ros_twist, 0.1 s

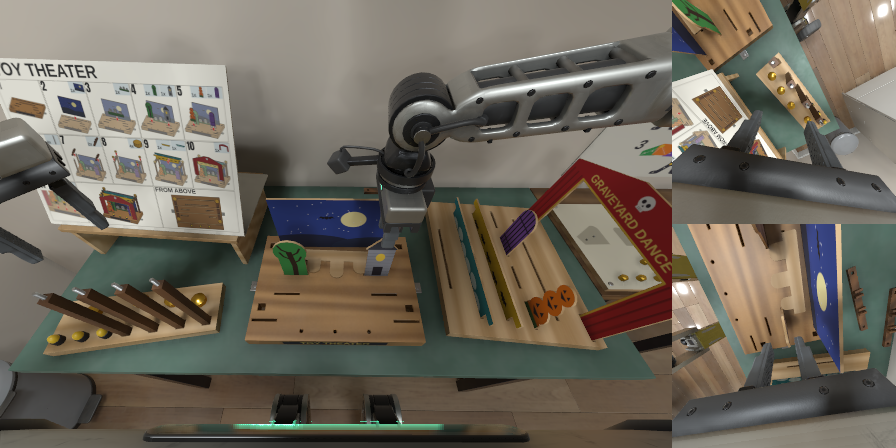R 364 -87 189, 0 0 -100, 100 -1 0, 30. L 289 330 286, 0 0 -100, -71 70 0, 60. Base. Head 0 52. Camera 115 0 531, 61 0 -79, 0 -100 0

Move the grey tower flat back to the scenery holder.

right_twist: {linear: {x: 0.001, y: 0.002, z: -0.072}, angular: {x: 0.00, y: 0.00, z: 0.00}}
right_gripper: {position: 0.030}
left_twist: {linear: {x: 0.000, y: 0.000, z: 0.000}, angular: {x: 0.00, y: 0.00, z: 0.00}}
left_gripper: {position: 0.060}
cmd_vel: {linear: {x: 0.000, y: 0.000}, angular: {z: 0.00}}
head: {pan: 0.00, tilt: 0.00}
